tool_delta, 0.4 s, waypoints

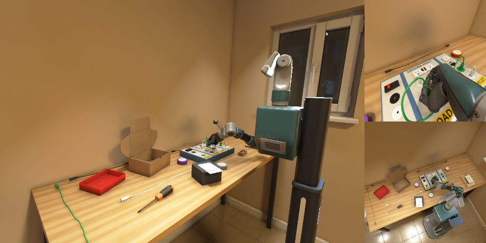R 182 367 1222, -64 77 4, 6 0 100, 2, tips 18 35 107, 18 58 108, 6 45 63, -10 43 56, -22 42 51. Base. Camera 453, 0 16 99, 100 -2 0

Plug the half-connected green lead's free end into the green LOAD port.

R497501505498502499498t502519488i504482489m500500500r500500500l501499501 B500500500
